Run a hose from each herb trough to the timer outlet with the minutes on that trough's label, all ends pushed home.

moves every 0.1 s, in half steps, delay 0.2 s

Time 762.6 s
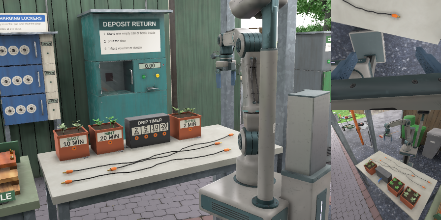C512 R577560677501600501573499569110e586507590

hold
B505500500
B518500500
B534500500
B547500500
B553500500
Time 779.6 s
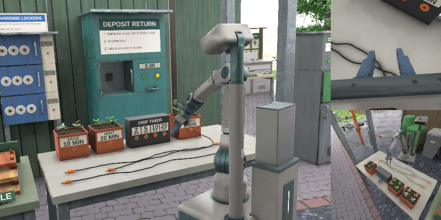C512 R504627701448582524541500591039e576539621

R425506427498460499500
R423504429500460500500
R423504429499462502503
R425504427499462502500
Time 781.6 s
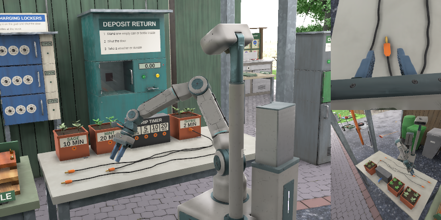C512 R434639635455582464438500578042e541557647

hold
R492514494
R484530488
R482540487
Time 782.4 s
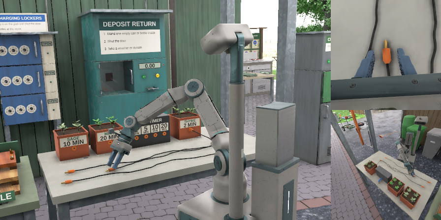C512 R430648632455582464438500579042e535561649

hold
hold
R500500500500500500460
R500500500500500500460
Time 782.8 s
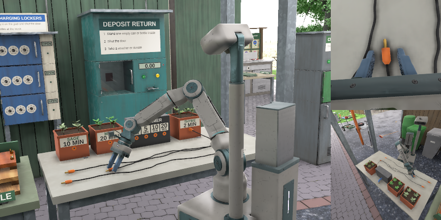C512 R430649632455582465439500579042e535561650

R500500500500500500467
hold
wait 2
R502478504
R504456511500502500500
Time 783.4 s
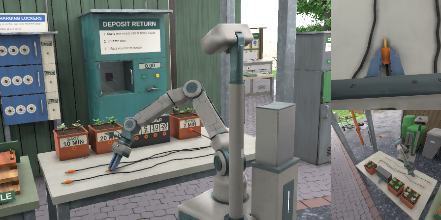C512 R430649632455582465439500579014e534561650

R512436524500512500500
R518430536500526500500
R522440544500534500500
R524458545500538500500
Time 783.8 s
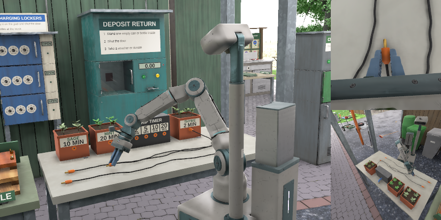C512 R432640636453582468443500582016e540555645

R526476546500540500500
R529482549500540500500
R529490551500540500500
R529498551500540500500
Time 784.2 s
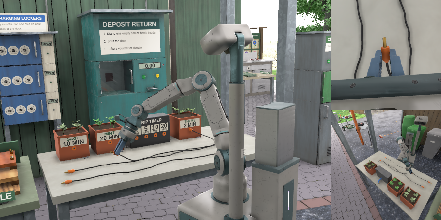C512 R437632645446582482468500595014e547547636

R529500551501540498500
R530500550501540498500
R529500551500540500500
R530502550500540500500
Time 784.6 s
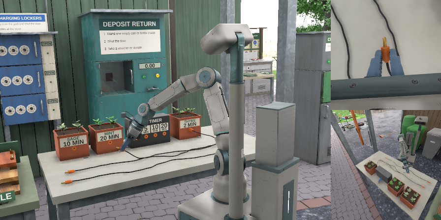C512 R443631656443582498497500600014e550543628

R529502551500540500500
R530500550501540498500
R530500550501540498500
R530500550501540498500
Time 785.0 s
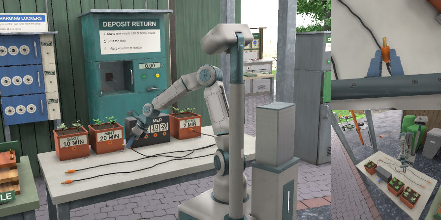C512 R449632666444582514526501597014e549540621

R530502550500540500500
R530502550500540500500
R529502551503540500500
R528502553503540500500
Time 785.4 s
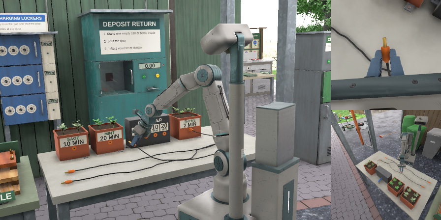C512 R455632675450582528549501587014e547539617

R526502552501540498500
R524504552500540500500
R518508556500540500500
R514512562500538500500
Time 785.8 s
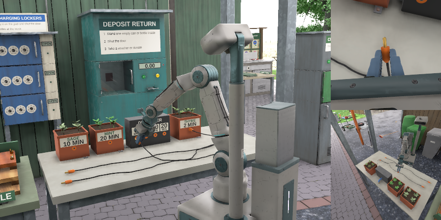C512 R461632688462582543574500567014e540540614

R505516568501530498500
R496520566501522498500
R491520553500512500500
R488514536
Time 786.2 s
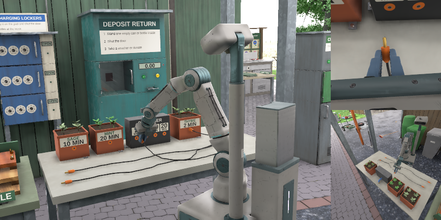C512 R463635699472582550587500548014e533543616

R494506518
hold
hold
hold
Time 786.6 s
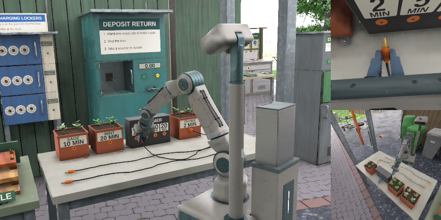C512 R461638708475582551590500544014e528547621

hold
R498500499
hold
hold
hold
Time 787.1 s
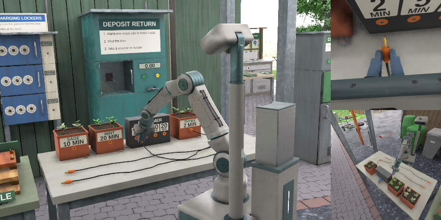C512 R461638707475582551590500544014e528547621

R503504492495500496500
R509508482488500493500
R513510475478500489500
R515510473471500486500
R513514472466500485500
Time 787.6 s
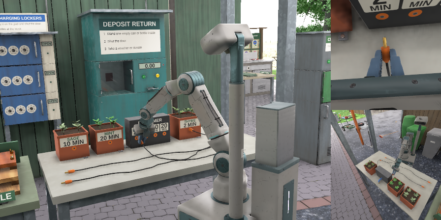C512 R463639704479587545590500544014e529547623

R510518473466500485500
R509520477469500487500
R507520483474500488500
R507524488480500490500
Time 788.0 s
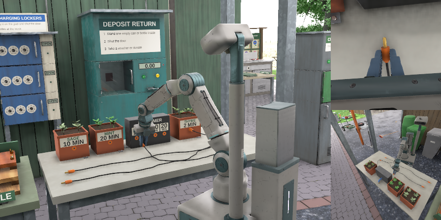C512 R465642699488596526590500544014e529549627

R504526491486500492500
R502526494
R502522497498500499528
R501514498
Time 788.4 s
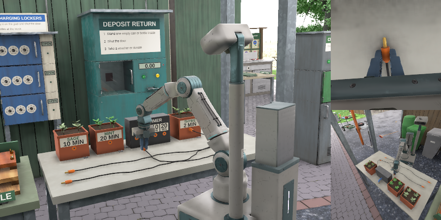C512 R466648697494599513590500544014e526553633

hold
hold
R500496500
R500488500502500501500
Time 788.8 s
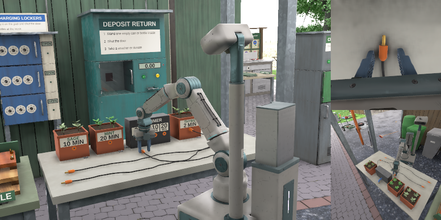C512 R466650697494599513590500544042e526554634

R500478500505500504500
R501474498514500508500
R501478498522500511500
R502480497528500513500
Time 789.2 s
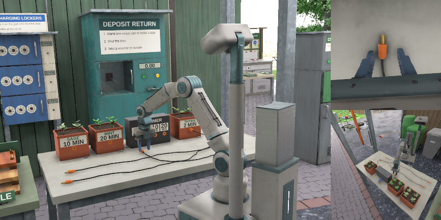C512 R466646697491598517590500544042e528551631

R503482500531500513500
R504480498531500513500
R504482495528500513500
R502484494523500512500
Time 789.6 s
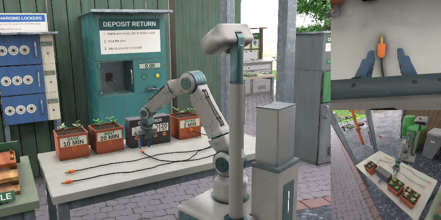C512 R467643696483592535590500544042e531546624

R502488494520500510500
R504490495514500508500
R504490495509500504500
hold
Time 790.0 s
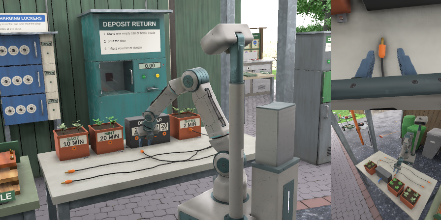C512 R467639695475583550590500544042e533542613

hold
hold
R501500498
R500502500
R494510505500504500500
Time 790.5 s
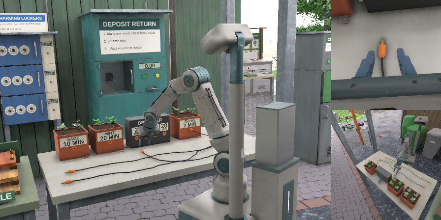C512 R467639695475582551590500544042e533542612

R484522511500510500500
R481530513502514501500
R482532511503514500500e458522506
R487532508500510500500e465520507
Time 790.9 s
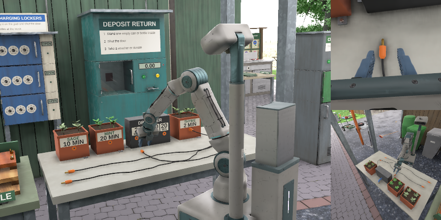C512 R466641696477582552591500541042e530543613

R494530505500506500500e474516505
R498524503
R500516500
R500508500
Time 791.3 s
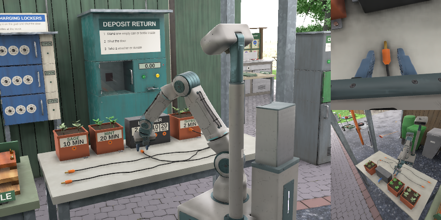C512 R463648697481582554594500534042e522547614

hold
R500500500
R500500500500500500460
R500500500500500500460
R500500500500500500460
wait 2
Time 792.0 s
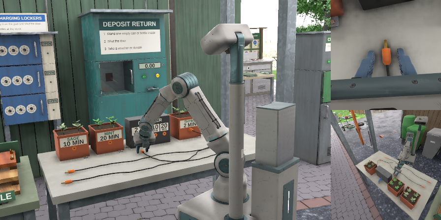C512 R463650697481582554594500534042e521548614

R500500500500500500482
hold
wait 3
R500486500
R500470503
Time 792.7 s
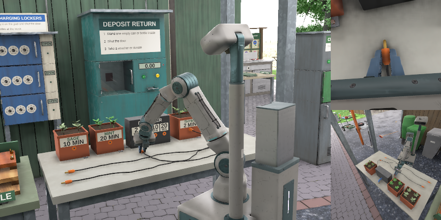C512 R463650697481582554594500534014e521548614

R499452512500494500500
R496446522500486500500
R495456534499484502500
R495474541499486502500
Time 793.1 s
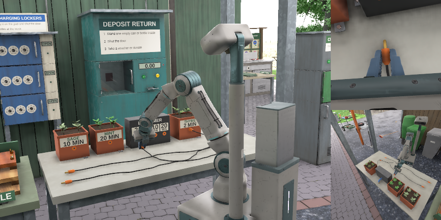C512 R462641700478582553593500538014e526546616

R494492538500492500500
R495498526
R496500512
R499500504
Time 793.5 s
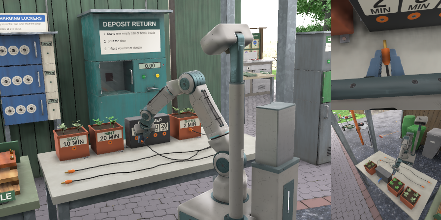C512 R461638707475582552590500544014e529547622

hold
hold
R494496511
R487494521
R487494525
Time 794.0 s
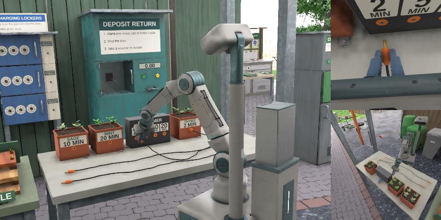C512 R461638708475582552590500544014e529547622

R487494521
R490494517
R491498516
R493502512
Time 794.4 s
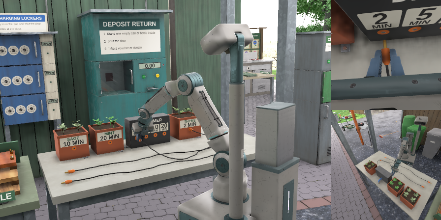C512 R458636712475582552590500544014e527549626

R496500509
R497500508
R496500509
R497500508
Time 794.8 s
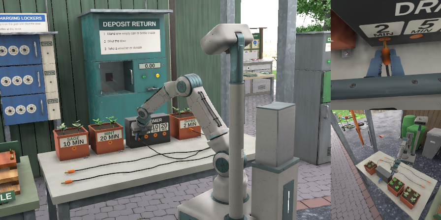C512 R457637715475582552590500544014e526550627

hold
hold
R496500509
R490500520
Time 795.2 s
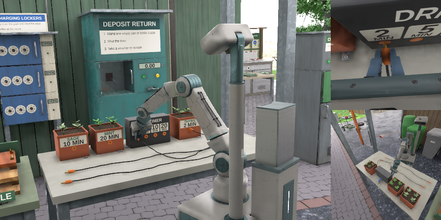C512 R457636716475582552590500544014e526551628

R487500528
R487500528
R486500529502498501500
R482500534
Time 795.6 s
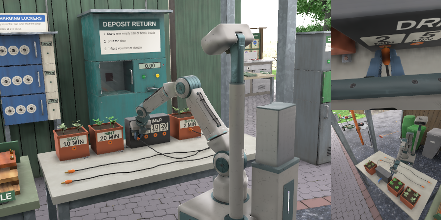C512 R456636718476583550590500544014e525553630

hold
hold
R491500518
R494500511
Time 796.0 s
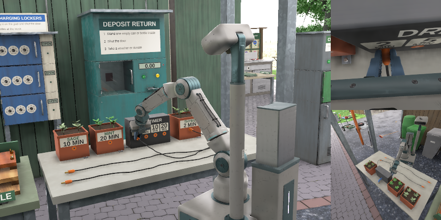C512 R455637719477584549590499544014e524554632

R498500503
R502500497
R502500497
hold
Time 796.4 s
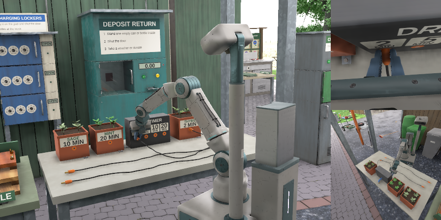C512 R455637719475582551590500544014e525553631

R502500497
R501500496
hold
R501498498
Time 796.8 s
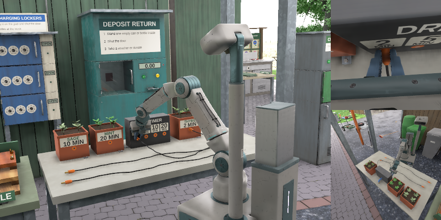C512 R455637719475582551590500544014e525552630

hold
hold
hold
R500500500
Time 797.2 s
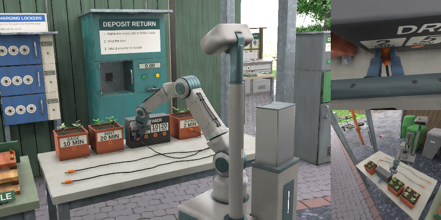C512 R455637719475582551590500544014e525553630

hold
hold
hold
R501500498500500500519
hold
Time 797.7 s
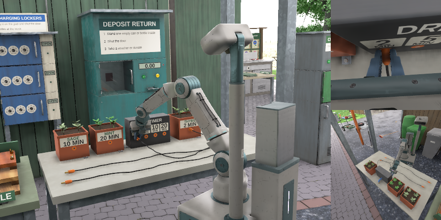C512 R455637719475582551590500544014e525553630

R500498500
hold
R500500500
R506494489
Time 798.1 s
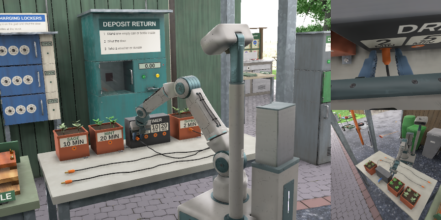C512 R455637719475582551590500544033e525553630

R512484474
R522468454
R533456438497500498504
R547456426491500496500
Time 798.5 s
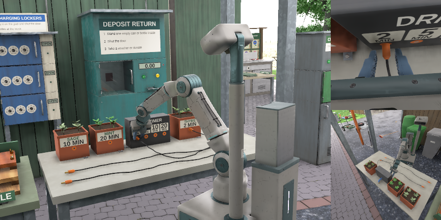C512 R457633714475582551590500544033e528549626

R561470421483500493507
R574492423479500492500
R583514427476500489500
R591528433477500488500
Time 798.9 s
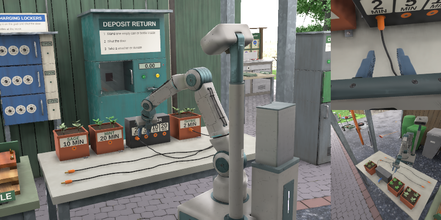C512 R470627698478587543590500544040e539541616

R592534436477500488500
R587536440476500489500
R579540444477500491500
R564548453482500491500
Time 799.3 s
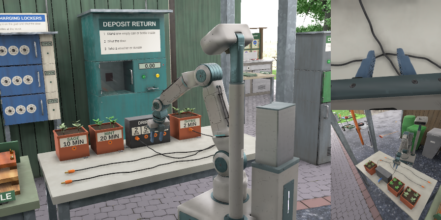C512 R488634684486595529590500544040e548537610

R547554463486500492500
R529556474489502494500
R516550485
R510540490498500499500
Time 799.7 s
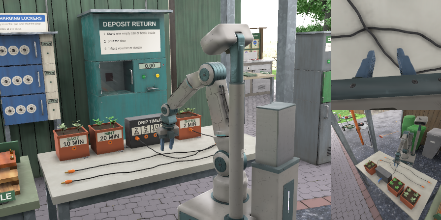C512 R499644676491598518590500544040e550537610

R504528495
R502516497
hold
hold
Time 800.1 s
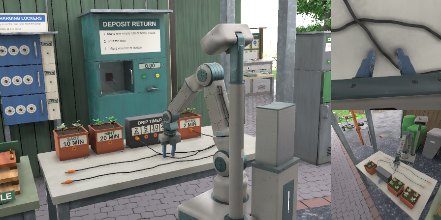C512 R500651675491598518590500544040e548537612

R500500500
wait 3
R502500501
hold
R502500501
hold
hold
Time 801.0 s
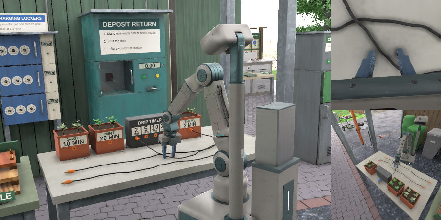C512 R500651675491598518590500544040e548537612

R484500488
R465500474
R446502462
R435502457
R427500454
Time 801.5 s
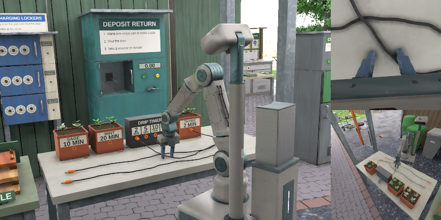C512 R496651671491598518590500544040e546538611

R423500456500500500500
R425502460
R424502464
R425502467
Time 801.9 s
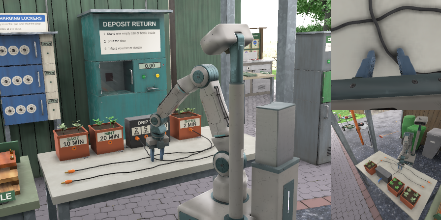C512 R483651663491598518590500544040e542539611

R427502471500500500503
R444502478
R458502486
R480502493
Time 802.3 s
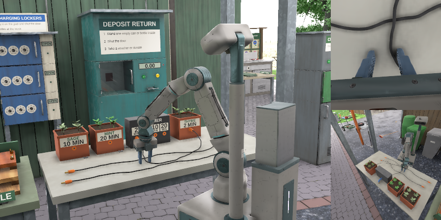C512 R466651656492598518590499544042e532542611

hold
hold
hold
hold
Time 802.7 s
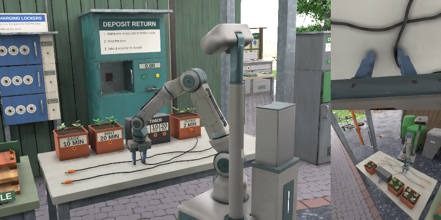C512 R462651655492598518590500544042e530543611

hold
R500482500499498502500
R498460499502494501500
R491436498503484502500
R479428495505472504500
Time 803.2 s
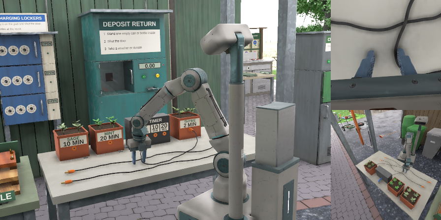C512 R462647654491598518589500546042e532541610

R468434493506466505500
R457450488508464506500
R447466484508464506500
R440478483507462508500
